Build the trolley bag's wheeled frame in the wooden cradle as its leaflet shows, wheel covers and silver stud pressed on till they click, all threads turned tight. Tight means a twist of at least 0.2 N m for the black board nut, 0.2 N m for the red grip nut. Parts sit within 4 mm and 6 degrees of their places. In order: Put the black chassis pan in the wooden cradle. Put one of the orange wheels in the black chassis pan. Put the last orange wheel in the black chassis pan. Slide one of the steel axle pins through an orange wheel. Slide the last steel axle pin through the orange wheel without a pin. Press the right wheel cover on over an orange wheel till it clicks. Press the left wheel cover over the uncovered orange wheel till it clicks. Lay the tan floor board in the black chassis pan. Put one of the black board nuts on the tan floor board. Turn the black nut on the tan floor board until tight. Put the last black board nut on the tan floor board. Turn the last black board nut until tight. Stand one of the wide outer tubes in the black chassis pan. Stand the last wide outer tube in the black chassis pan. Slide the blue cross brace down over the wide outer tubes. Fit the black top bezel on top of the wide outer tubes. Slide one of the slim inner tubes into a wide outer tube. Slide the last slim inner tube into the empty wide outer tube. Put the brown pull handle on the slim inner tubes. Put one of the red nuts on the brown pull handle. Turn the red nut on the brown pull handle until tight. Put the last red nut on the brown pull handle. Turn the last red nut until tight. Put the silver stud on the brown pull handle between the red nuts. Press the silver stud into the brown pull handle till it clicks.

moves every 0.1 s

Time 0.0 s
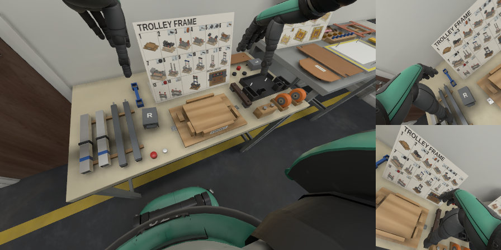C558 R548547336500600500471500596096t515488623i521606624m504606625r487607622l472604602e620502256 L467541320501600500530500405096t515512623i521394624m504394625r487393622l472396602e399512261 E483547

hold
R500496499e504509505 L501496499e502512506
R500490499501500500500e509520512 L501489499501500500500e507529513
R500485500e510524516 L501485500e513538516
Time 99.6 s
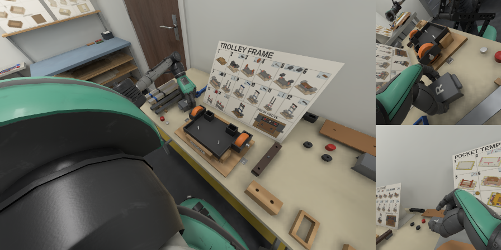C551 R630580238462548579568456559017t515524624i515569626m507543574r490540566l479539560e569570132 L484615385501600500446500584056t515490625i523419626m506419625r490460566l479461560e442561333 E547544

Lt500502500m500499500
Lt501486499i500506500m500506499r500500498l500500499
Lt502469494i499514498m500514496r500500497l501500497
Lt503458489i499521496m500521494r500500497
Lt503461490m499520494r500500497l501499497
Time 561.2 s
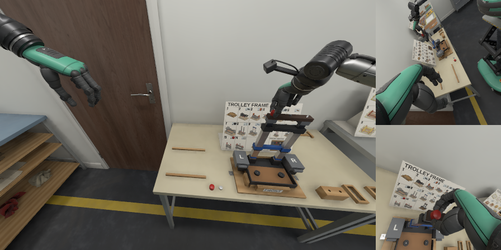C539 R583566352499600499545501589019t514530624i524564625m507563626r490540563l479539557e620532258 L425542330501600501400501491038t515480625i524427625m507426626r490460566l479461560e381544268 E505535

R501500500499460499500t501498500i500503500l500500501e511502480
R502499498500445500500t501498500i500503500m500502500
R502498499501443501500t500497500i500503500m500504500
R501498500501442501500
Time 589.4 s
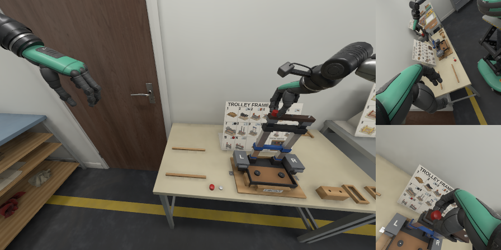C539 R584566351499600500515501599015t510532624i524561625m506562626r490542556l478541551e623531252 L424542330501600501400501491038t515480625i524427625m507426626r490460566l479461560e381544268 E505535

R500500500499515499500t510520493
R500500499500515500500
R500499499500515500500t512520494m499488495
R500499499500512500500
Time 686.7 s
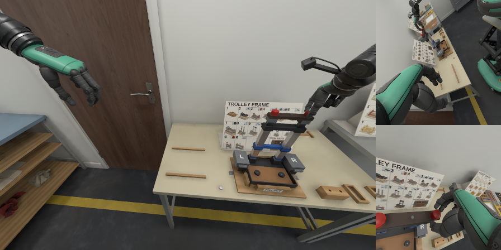C539 R614565348500600500563500578032t515524624i524570625m506570625r490541563l478540556e623521246 L424542330501600501400501491038t515480625i524427625m507426626r490460566l479461560e381544268 E505535

Rr500498503
Rr500500502l501499502
Rr500500502
Rr500500501l500501501
hold
Rl500501501
R500500500
Rl500500501
hold
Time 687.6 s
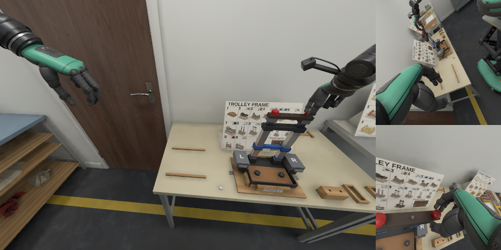C539 R614565348500600500563500578031t515523624i524570625m506570625r490540566l479539560e623521246 L424542330501600501400501491038t515480625i524427625m507426626r490460566l479461560e381544268 E505535

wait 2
R500500500500497500500
R500500500500483500500
R500500500500467500500
R501499499500457500500
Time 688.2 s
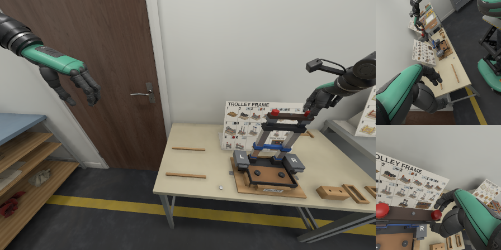C539 R614565348500600500544501590031t515523624i524570625m506570625r490540566l479539560e625523243 L425542330501600501400501491038t515480625i524427625m507426626r490460566l479461560e381544268 E505535

R501499499500455500500e505509488
R501499500501455500500
R501499501501458500500
R501500501501472500500
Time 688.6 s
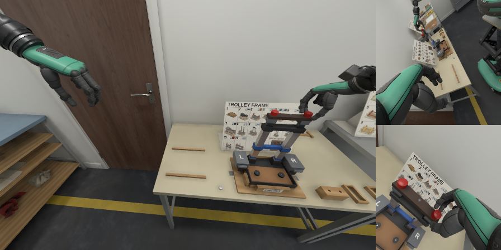C539 R614566349500600499485501599031t515523624i524570625m506570625r490540566l479539560e626526241 L425542330501600501400501491038t515480625i524427625m507426626r490460566l479461560e381544268 E505535

hold
hold
hold
Rt500503500i500497500m500498500
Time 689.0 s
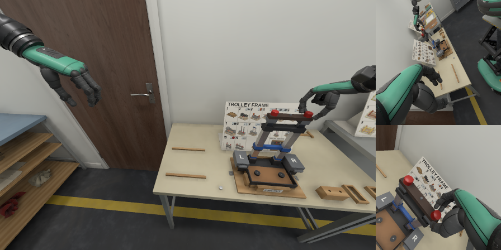C539 R614566349500600500475500597031t515523624i524570625m506570625r490540566l479539560e625527242 L424542330501600501400501491038t515480625i524427625m507426626r490460566l479461560e381544268 E505535

Rt500509500i500492500m500492500
Rt500504500i500496500m500497500
Rt500511497i499495498m500495498r500500499l500500499
Rt502524491i498489496m499489495r500500497l501500498
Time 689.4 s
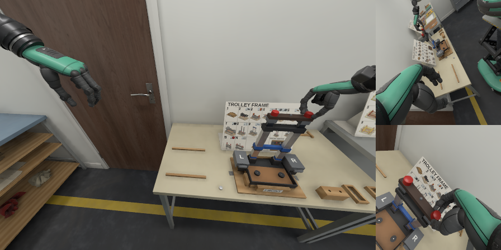C539 R614566349500600500475500597020t515530624i524564625m506565625r490540566l479539559e625527242 L424542330501600501400501491038t515480625i524427625m507426626r490460566l479461560e381544268 E505535

Rt504536484i497482494m499482492l501500497
Rt504535483i497481493m499481492r500500497
Rr500500497l501500497
Rr500500497
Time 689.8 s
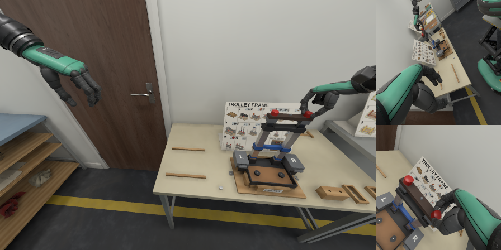C539 R614566349500600500475500597015t515533623i523563625m505563624r490540562l479539556e626527242 L425542330501600501400501491038t515480625i524427625m507426626r490460566l479461560e381544268 E505535

R500499499500505500500r500500497l500500498
R500499499500511500500r500500497l500500498
R500499499500515500500
R500499499499515500500t505533484i498482493r500501498l500501498
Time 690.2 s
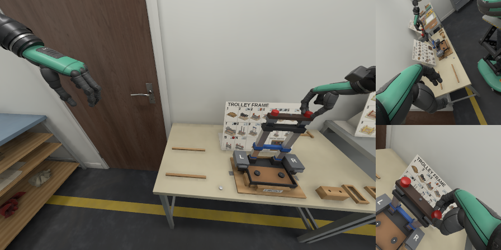C539 R614566349500600501487499599015t513533623i523562625m505564625r491540559l479539553e626527241 L425542330501600501400501491038t515480625i524427625m507426626r490460566l479461560e381544268 E505535

R500499499499515500500t507532485e499494499
R500499500500515500500t508531485i498484494m500482491l500501499
R500499500500515500500t509530486i497485494m500483492r499501499l500501499
R500499500499515500500t509529487i497486495
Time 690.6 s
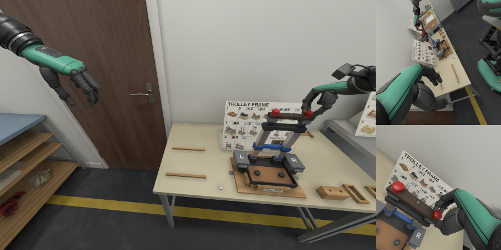C539 R614565348500600501507499600014t510534623i524561624m505564625r490541557l479540552e626525240 L424542330501600501400501491038t515480625i524427625m507426626r490460566l479461560e381544268 E505535

R500499500499515500500t511528487i497487495r499501499l500501499
R500499500500515500500t512528488m500483492r500501499
R500499499500516500500
R500499499499516500500t515528489i497489496r500501499l500501500
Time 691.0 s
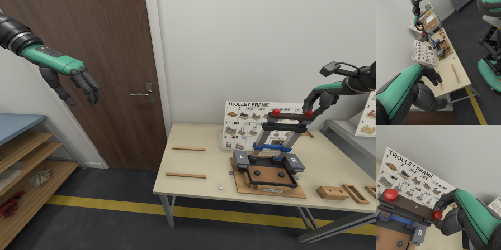C539 R614565348499600501527500596014t507533623i524559624m506565625r490542556l478541551e625524241 L424542330501600501400501491038t515480625i524427625m507426626r490460566l479461560e381544268 E505535

R500499499499516500500t517527489
R500499500499514500500t518528488m499483492
R500499500500510500500t519528488i498489496
hold
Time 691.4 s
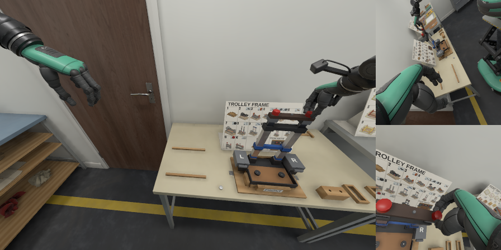C539 R614565349499600500544500590014t507533623i523560624m506564625r490543556l478542551e625523243 L425542330501600501400501491038t515480625i524427625m507426626r490460566l479461560e381544268 E505535

hold
R500499499t520528488m499484493
hold
Rt521528488
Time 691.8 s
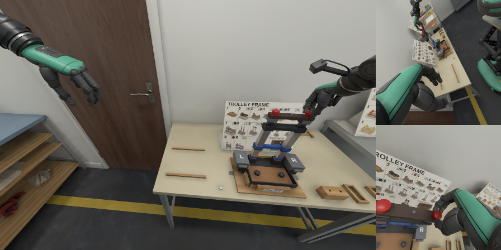C539 R614565348499600500545500589014t508533623i524560624m507564625r490543556l478542551e625523243 L424542330501600501400501491038t515480625i524427625m507426626r490460566l479461560e381544268 E505535

hold
hold
hold
hold
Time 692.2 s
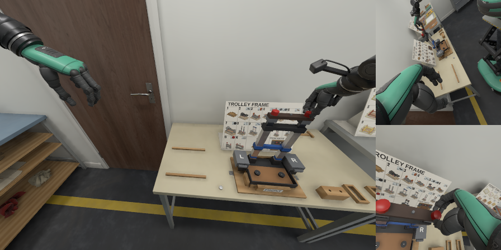C539 R614565348499600500545500590015t510533623i524561625m507563625r490543556l478542551e625523243 L424542330501600501400501491038t515480625i524427625m507426626r490460566l479461560e381544268 E505535

Rt513520493i497491497m499490496
Rt504506499i499497499m500497499
Rt500499500i500501500m500501500
Rt501499500i500501500m500501500
Rt501499500i500502500m500502500
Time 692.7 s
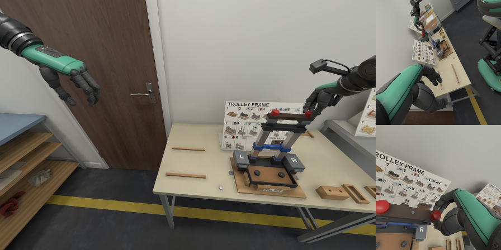C539 R614565348499600500545500589019t508530623i524563625m506565625r490543556l478542551e625523243 L424542330501600501400501491038t515480625i524427625m507426626r490460566l479461560e381544268 E505535

Rt501498500i500502500m500502500
Rt502493500i500506500m500506500r500499502l500499501
Rt504493500i500507500r500498504l500499503
Rt504496500i499504500m500502500r500499503l501498505
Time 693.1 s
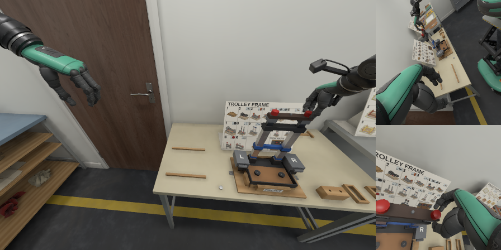C539 R614565348499600500545500589031t512524624i524569625m507571625r490541559l478541553e625523243 L424542330501600501400501491038t515480625i524427625m507426626r490460566l479461560e381544268 E505535

Rt504499501r500499506l501499503
Rl501499504
Rr500500504l501499504
Rr500500502
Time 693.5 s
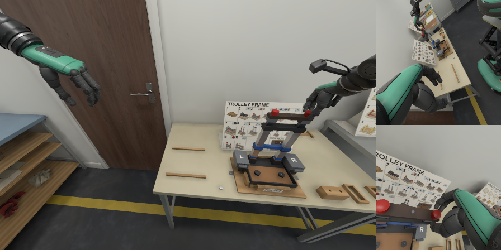C539 R614565348499600500545500589031t515524624i524570625m507570625r490541564l479539558e625523243 L424542330501600501400501491038t515480625i524427625m507426626r490460566l479461560e381544268 E505535

Rr500500502l500500502
Rl500500501
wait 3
R500496500
R500490500
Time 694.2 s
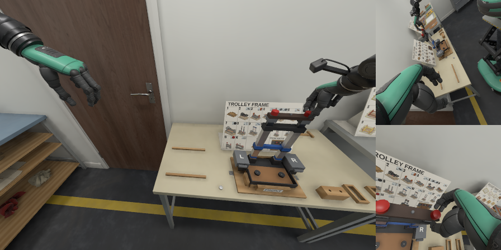C539 R614564349499600500545500589031t515524624i524570625m507570625r490541566l479539559e624523243 L424542330501600501400501491038t515480625i524427625m507426626r490460566l479461560e381544268 E505535

R500484500
R500480500
R500479500e497491503
R500480500e497490502
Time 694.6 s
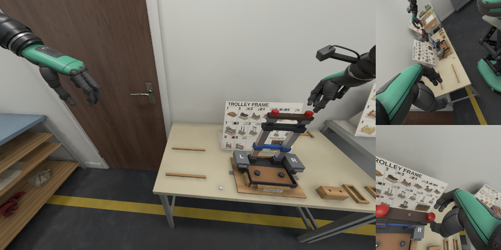C539 R614557349499600500545500589031t515524624i524570625m507570625r490541566l479539559e624521243 L424542330501600501400501491038t515480625i524427625m507426626r490460566l479461560e381544268 E505535

R500485499
hold
R500498500
R500500500
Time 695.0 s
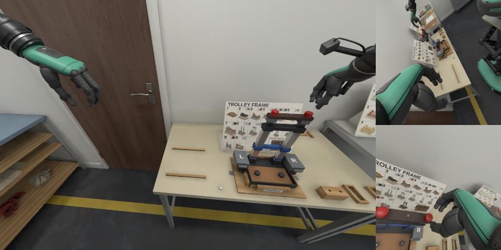C539 R614554349499600500545500589031t515524624i524570625m507570625r490541566l479539559e623519244 L425542330501600501400501491038t515480625i524427625m507426626r490460566l479461560e381544268 E505535

hold
R497500498500499500500t500502500i500499500m500499500
R486500490501494500500t501505499
R474501481501488500500t500501500
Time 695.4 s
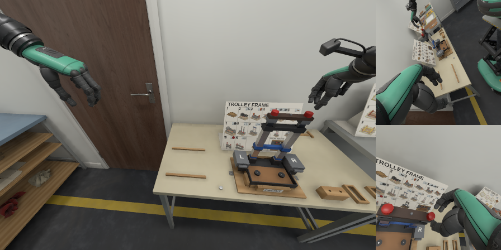C539 R610554346499600501541499591027t515527624i524569625m506569625r490541566l479539559e624520242 L424542330501600501400501491038t515480625i524427625m507426626r490460566l479461560e381544268 E505535

R463506473502484501500t500504499i500499500m500498500
R459513471502481501500t500499500m500499500
R458523473502479501500
R460532476501479501500
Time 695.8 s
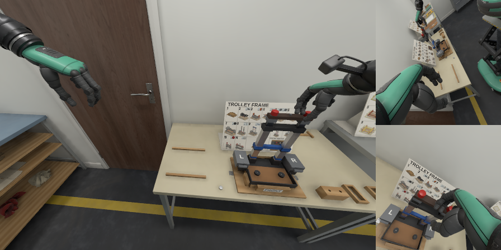C539 R594561336498600504516497599027t515526624i524568625m506568625r490541566l479539559e627527234 L424542330501600501400501491038t515480625i524427625m507426626r490460566l479461560e381544268 E505535

R463541480501480501500
R466546483500480501500
R468549484500480501500
R469548485500481501500
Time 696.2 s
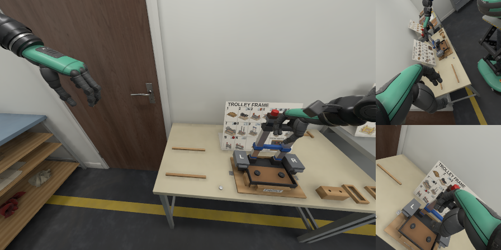C539 R581579329497600503488496599027t515526624i524568625m506568625r490541566l479539559e629534229 L425542330501600501400501491038t515480625i524427625m507426626r490460566l479461560e381544268 E505535

R469548485501482500500
R468549486500482500500
R467549489500483500500
R466548492500484500500e497502521
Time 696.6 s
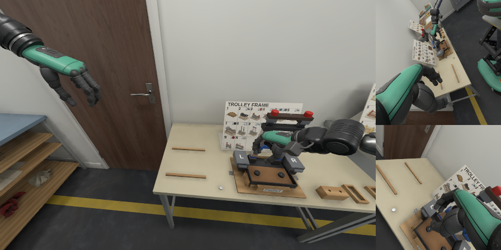C539 R568599324497600502465497593027t515526624i524568625m506568625r490541566l479539559e628536232 L425542330501600501400501491038t515480625i524427625m507426626r490460566l479461560e381544268 E505535

R466548494500486499500e495503528
R465548496500487499500e493504534
R464547498500488499500
R464547498499489499500
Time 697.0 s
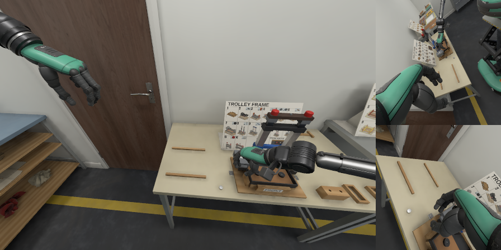C539 R554618322498600501448498585027t515526624i524568625m506568625r490541566l479539559e626537245 L425542330501600501400501491038t515480625i524427625m507426626r490460566l479461560e381544268 E505535

R465547498499489498500
R467544499500490498500
R472536500500492499500
R479526500500494499500
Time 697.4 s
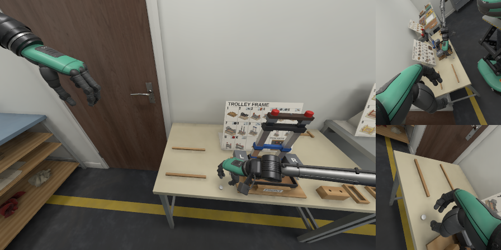C539 R541635321501600500437501578027t515526624i524568625m506568625r490541566l479539559e619543260 L425542330501600501400501491038t515480625i524427625m507426626r490460566l479461560e381544268 E505535

R489513501
R497505500501499500500
hold
hold
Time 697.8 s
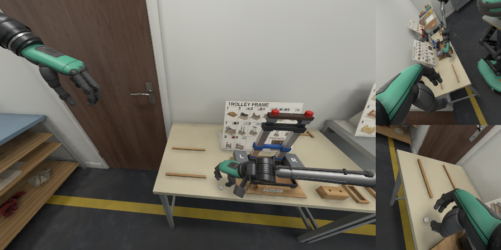C539 R539637322501600500436500577027t515526624i524568625m506568625r490541566l479539559e617545263 L424542330501600501400501491038t515480625i524427625m507426626r490460566l479461560e381544268 E505535

hold
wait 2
R500499501
hold
hold
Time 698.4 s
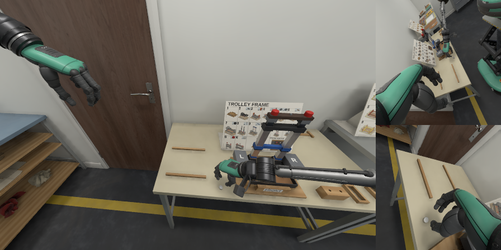C539 R539637322501600501436500577027t515526624i524568625m506568625r490541566l479539559e617545263 L424542330501600501400501491038t515480625i524427625m507426626r490460566l479461560e381544268 E505535

R501502500
R501510500
R501519499e495508505
R501524499
